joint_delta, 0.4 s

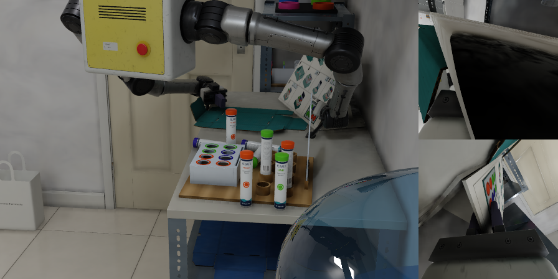R joints 51 79 -104 94 -111 -43 32, 459 -472 926, 89 44 -15, -33 82 47, 14. L joints 41 -4 -38 43 102 -101 78, 473 -79 907, -65 -75 -13, 75 -66 1, 0. Torso joints 421. Base. Camera -1527 -894 1528, 86 38 -34, 40 -92 0

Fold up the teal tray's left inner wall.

R495503501509511500482490 L500500500501500500500500 B500500500
